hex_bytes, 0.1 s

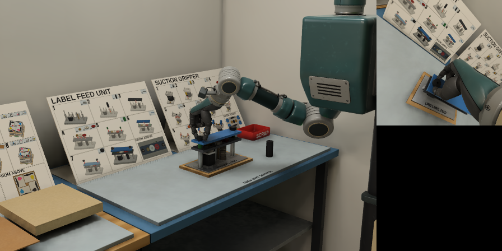R 39 463 1598, -1 100 0, -72 -1 69, 11, tips 15 28 124, 15 64 125, 7 44 66, -10 40 59, -22 40 53. Base. Camera 597, 0 26 97, 100 0 0

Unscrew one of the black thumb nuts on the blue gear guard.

8008008007F97F77B0FFF80080080080080080080080080080180F7F1800800800800800800
